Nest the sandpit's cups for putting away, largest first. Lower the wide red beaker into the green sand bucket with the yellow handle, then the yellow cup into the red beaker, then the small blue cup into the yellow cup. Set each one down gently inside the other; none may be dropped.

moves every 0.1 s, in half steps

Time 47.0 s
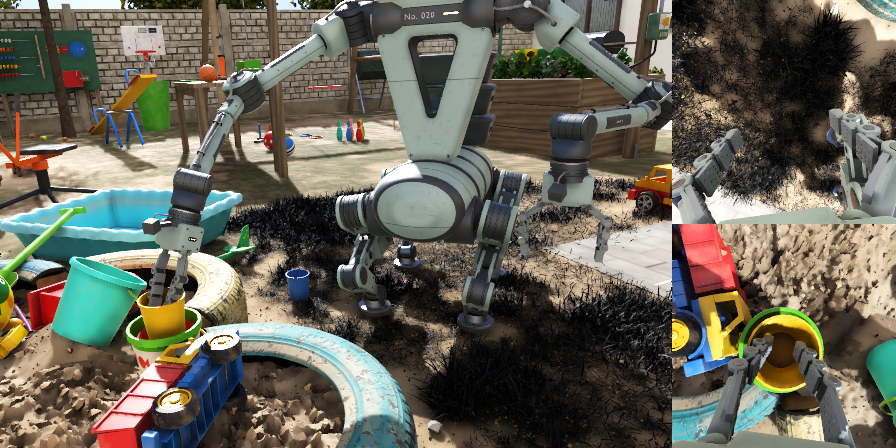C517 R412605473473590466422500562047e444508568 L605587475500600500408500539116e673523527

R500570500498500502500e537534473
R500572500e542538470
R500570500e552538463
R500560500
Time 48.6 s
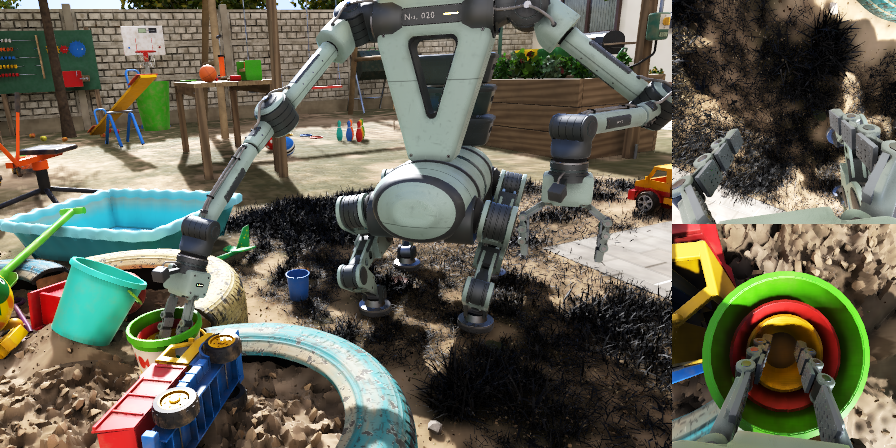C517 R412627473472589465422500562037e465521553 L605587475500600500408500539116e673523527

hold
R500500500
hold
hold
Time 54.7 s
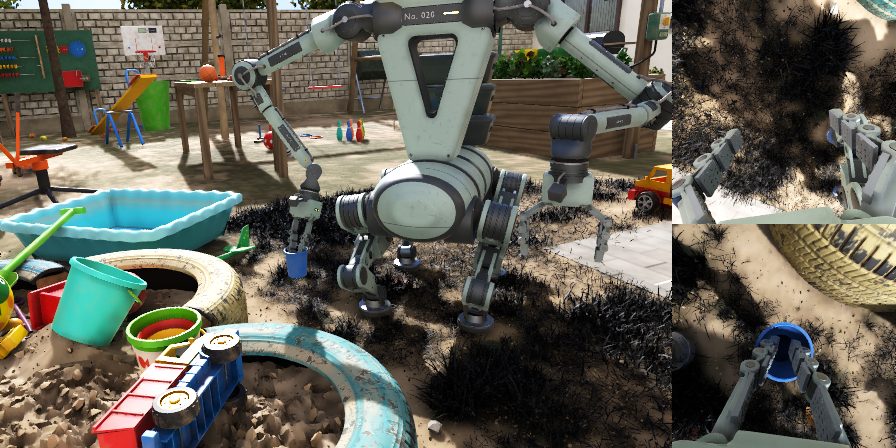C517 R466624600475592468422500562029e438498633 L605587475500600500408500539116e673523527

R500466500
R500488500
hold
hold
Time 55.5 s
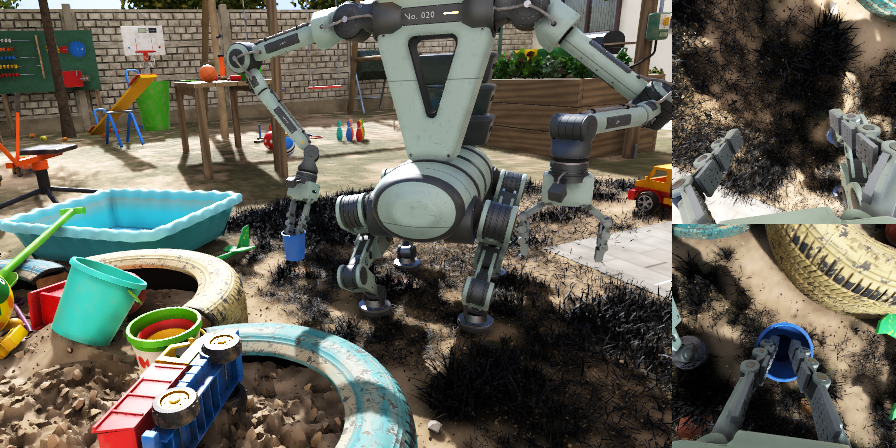C517 R465609597475591468422500562029e435486635 L605587475500600500408500539116e673523527

R480416454
R473424437
R468438426
R465452416
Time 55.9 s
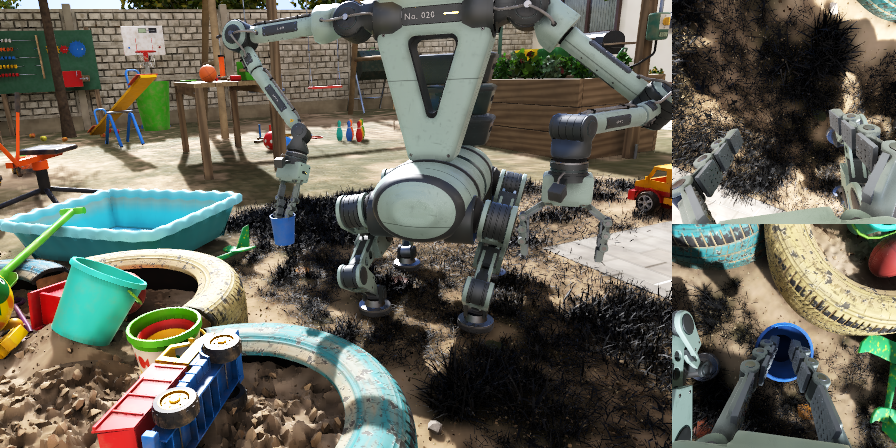C517 R459594583475592468422500562029e433472636 L605587475500600500408500539116e673523527

R462466410
R461476406
R459486405
R459490405
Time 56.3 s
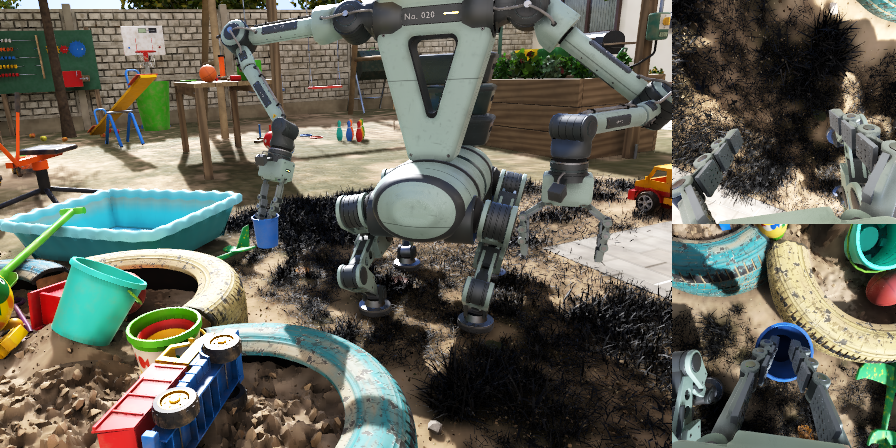C517 R450589562475592468422501562029e433473634 L605587475500600500408500539116e673523527

R459494405
R459496405
R459496405e492540459
R459494407
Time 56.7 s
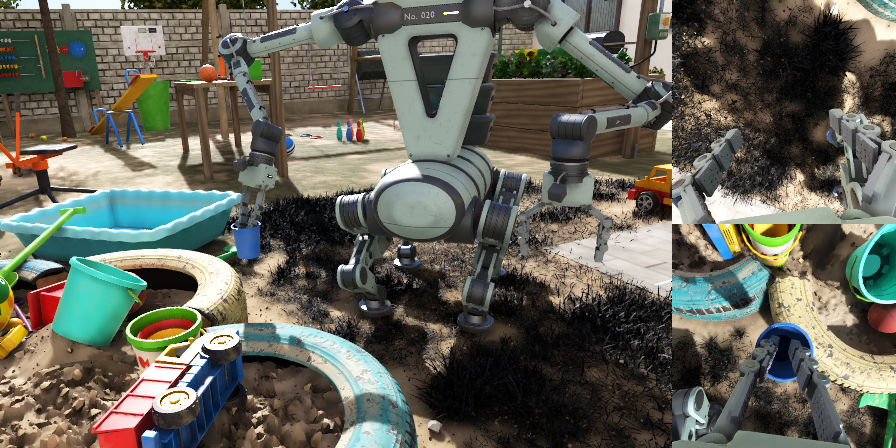C517 R441588541475592468422501562029e431483627 L605587475500600500408500539116e673523527

R459494405
R461498406
R459496405
R459494405
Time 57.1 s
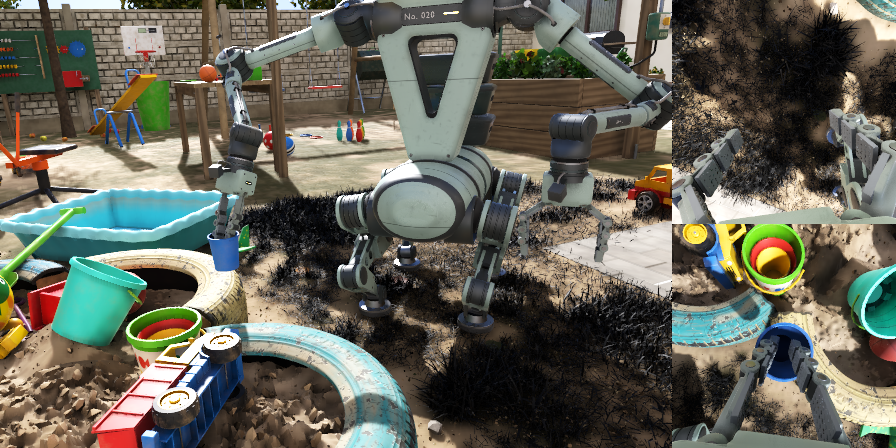C517 R432587520476592468422501562029e431492616 L605587475500600500408500539116e673523527

R459494407
R459496407
R459496405
R459496405e511522420
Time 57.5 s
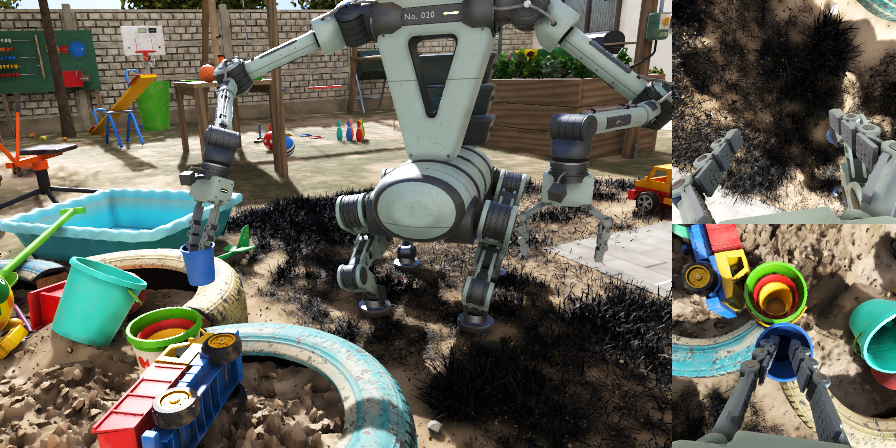C517 R423587499476592468422501562029e432500600 L605587475500600500408500539116e673523527

R459496405
R459498407
R462508410
R463516418
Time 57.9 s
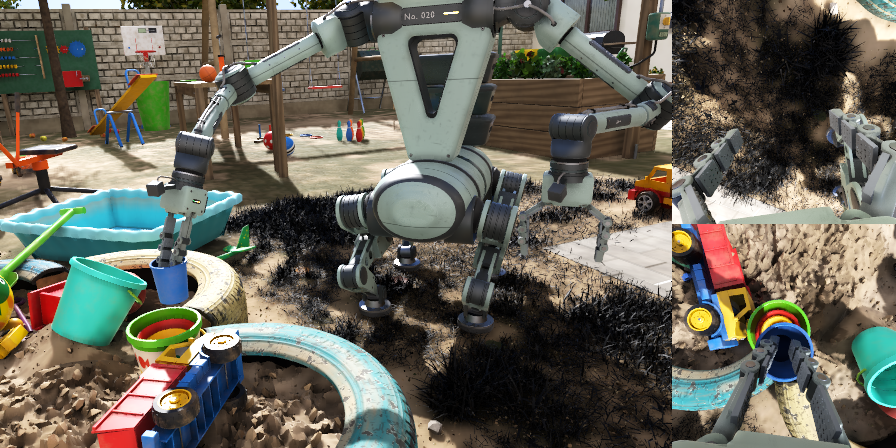C517 R414587479476592468422501562029e437504581 L605587475500600500408500539116e673523527

R474526445
R486530472
R495522491
hold
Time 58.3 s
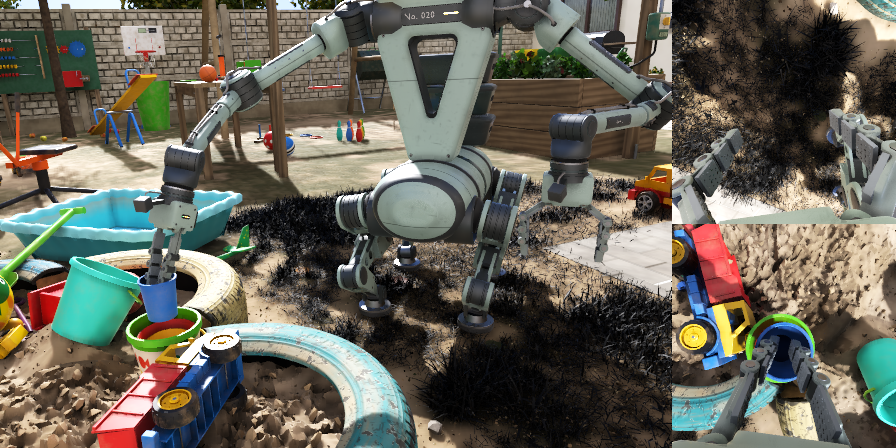C517 R412592473476592468422501562029e442507571 L605587475500600500408500539116e673523527

R498502502
hold
hold
hold
R504518503
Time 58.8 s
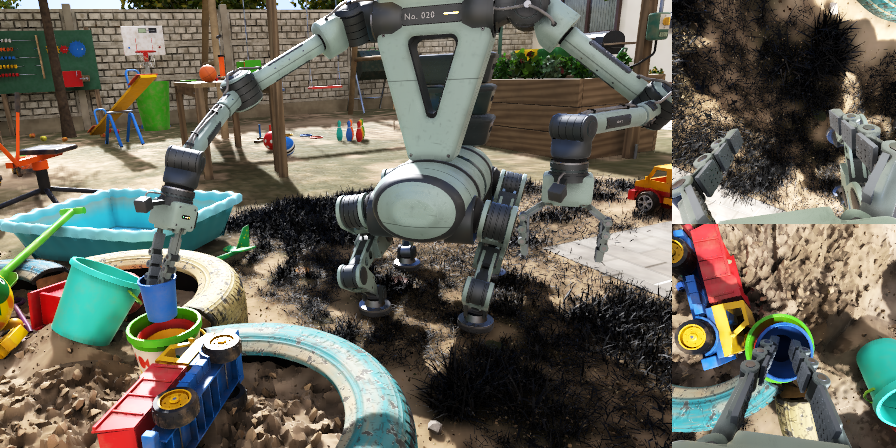C517 R411592473475591468422501562029e442508571 L605587475500600500408500539116e673523527

R509540507
R507562505
R502574502
R502582500e538530465
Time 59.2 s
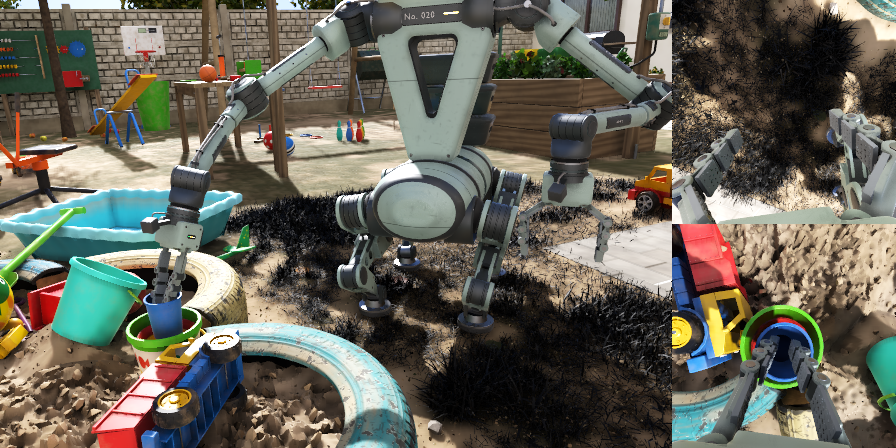C517 R413605474475591468422501562029e447513568 L605587475500600500408500539116e673523527

R500580500
R498572500
R500564500
R500544498
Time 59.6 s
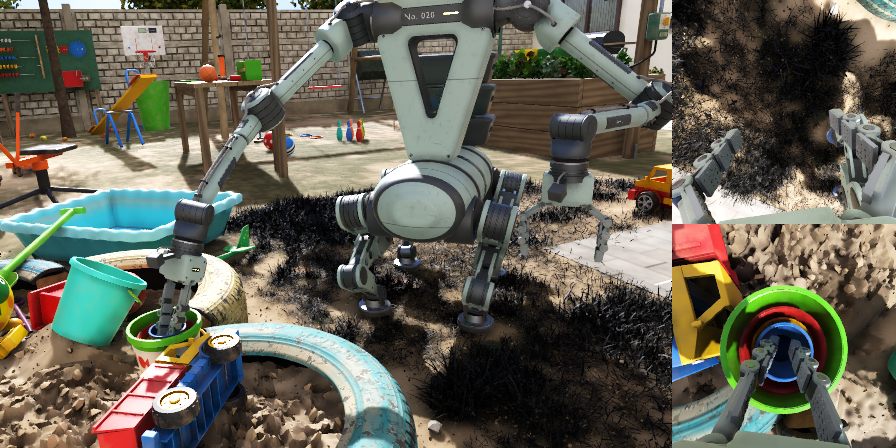C517 R412621474476591468422501562029e458519559 L605587475500600500408500539116e673523527

R500526500
R500510500
hold
hold
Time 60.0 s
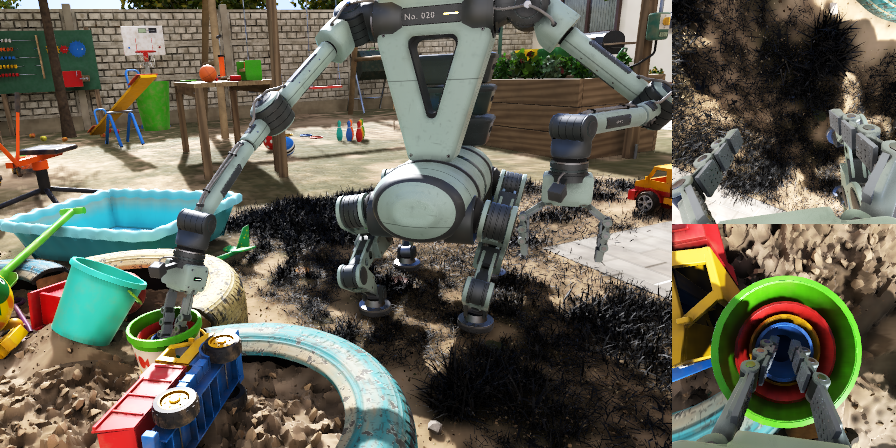C517 R413624474475591468422501562029e463521555 L605587475500600500408500539116e673523527

R500500500500500500490
R500500500500500500490
R500500500500500500490
hold
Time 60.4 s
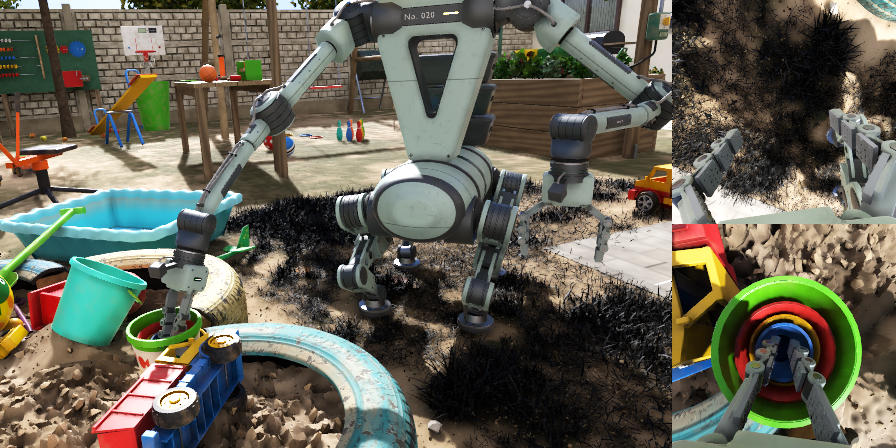C517 R413624474475591468422501562021e463521555 L605587475500600500408500539116e673523527

R500500500500500500486
hold
hold
hold
hold
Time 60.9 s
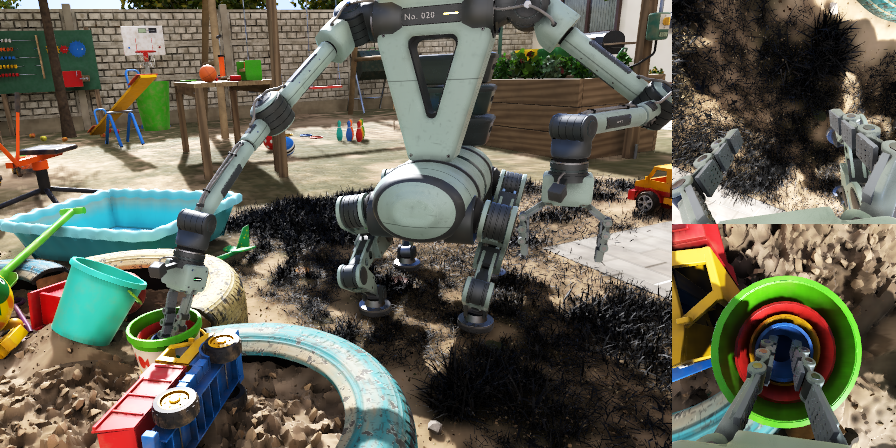C517 R413624474475591468422501562017e463521555 L605587475500600500408500539116e673523527

hold
hold
hold
R498478500
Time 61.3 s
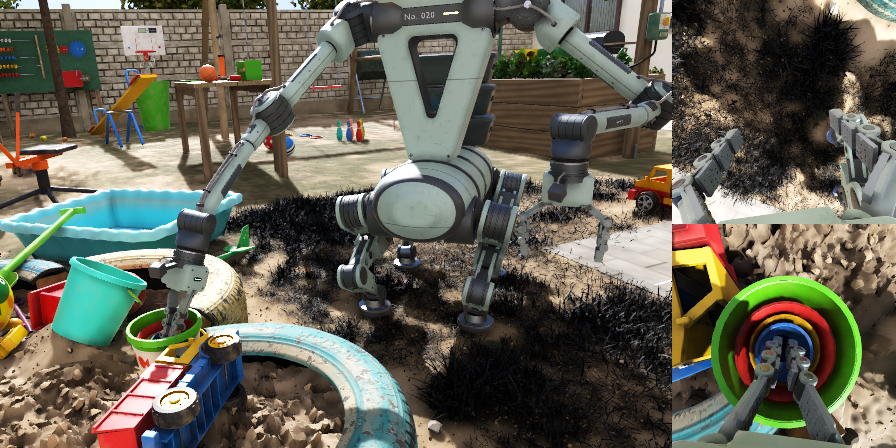C517 R413624474475591468422501562008e463521555 L605587475500600500408500539116e673523527

R498454500
R498430500
R502414502500500500540
R505402507500500500540e436452551
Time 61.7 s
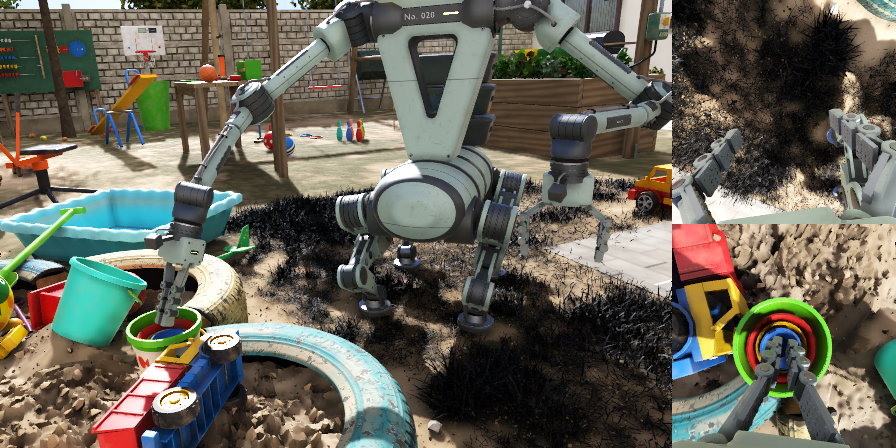C517 R413608474474591468422500562008e450515566 L605587475500600500408500539116e673523527

R512402513500500500540e442450550
R522410525502500498540
R529418538502500498540
R537424548500500500540
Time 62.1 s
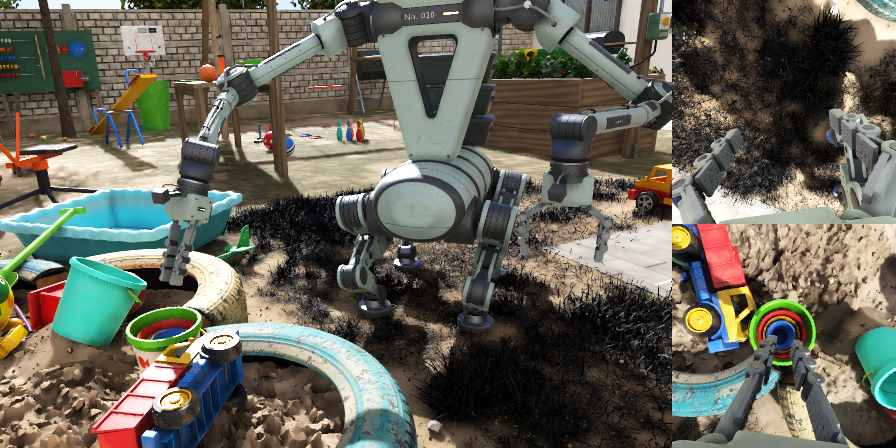C517 R418588481474591468422500563029e438505579 L605587475500600500408500539116e673523527

R541436553500500498540
R539454549502498498540
R529470538502500498540
R517486522500500500540
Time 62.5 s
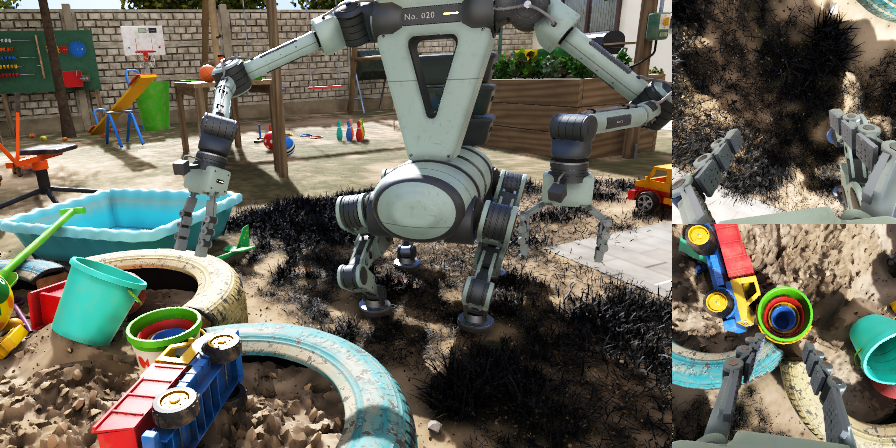C517 R425579490474591468422500562062e433500591 L605587475500600500408500539116e673523527

R505496507500500500540
R500500500502500498540
R500500498502500498534
R500500498500500500500
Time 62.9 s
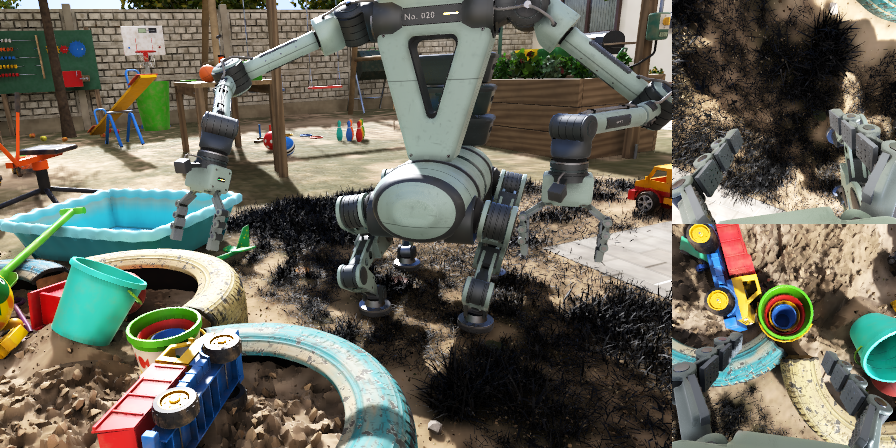C517 R426579491475591468422500562115e433500592 L605587475500600500408500539116e673523527

hold
hold
hold
hold
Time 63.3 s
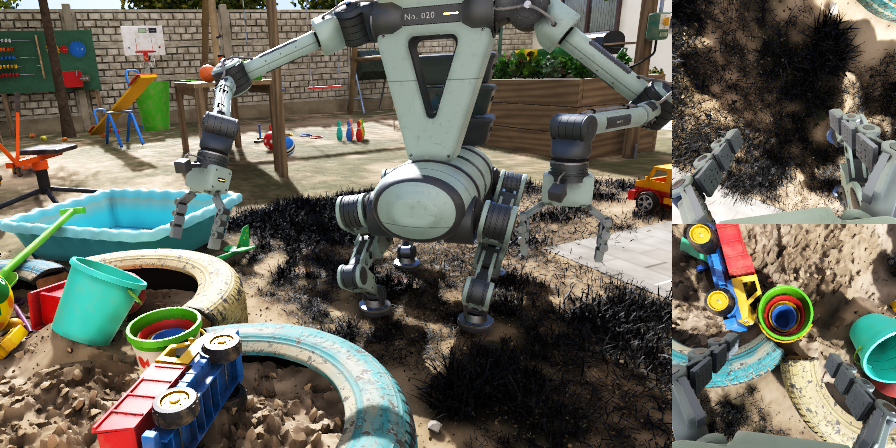C517 R426579490475591468422500562116e433500592 L605587475500600500408500539116e673523527

hold
hold
hold
hold
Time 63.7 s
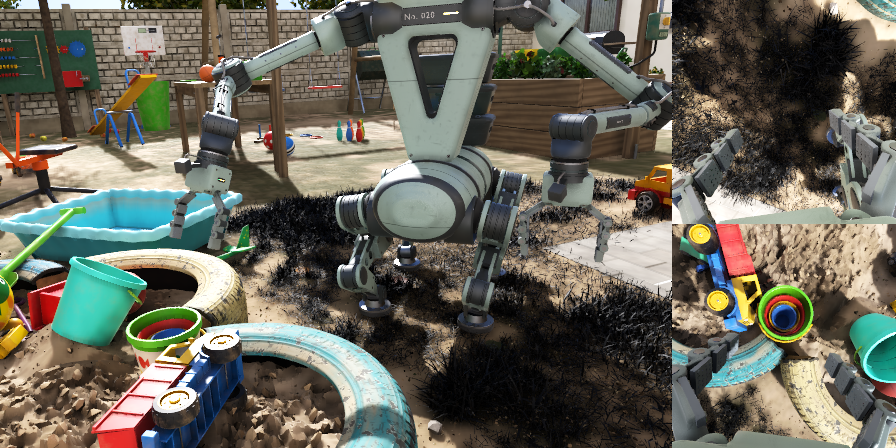C517 R426579490475591468422500562116e433500592 L605587475500600500408500539116e673523527

done
